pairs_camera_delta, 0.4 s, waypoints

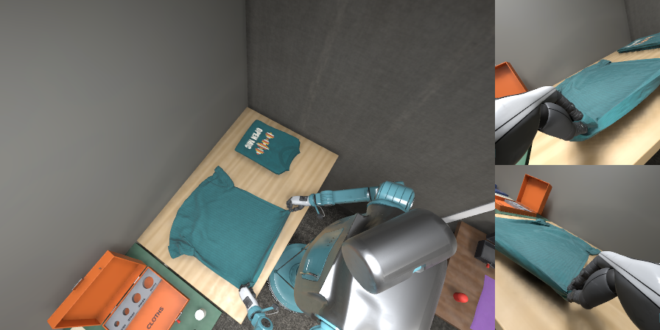R 237 242 1337, -30 59 75, -90 -44 -1, 0, tips 13 35 125, 21 47 124, 5 51 125. L 5 584 1180, 7 4 100, 75 65 -8, 0, tips 15 -40 125, 22 -52 126, 4 -45 125. Base. Camera 1385, -2 -42 -91

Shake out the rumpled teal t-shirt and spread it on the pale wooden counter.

R: position x=+21 y=+23 z=+17 rotation rx=+0.0 ry=+0.1 rz=-0.1 thumb thumb_x=+8 thumb_y=+43 thumb_z=-24 index index_x=-3 index_y=-26 index_z=-16 middle middle_x=+0 middle_y=-15 middle_z=-8 | L: position x=+21 y=+23 z=+17 rotation rx=-0.2 ry=+0.0 rz=+0.0 thumb thumb_x=+6 thumb_y=-41 thumb_z=-25 index index_x=-4 index_y=+30 index_z=-17 middle middle_x=+2 middle_y=+12 middle_z=-8 | base forward=+0 left=+0 turn_left=+0.0
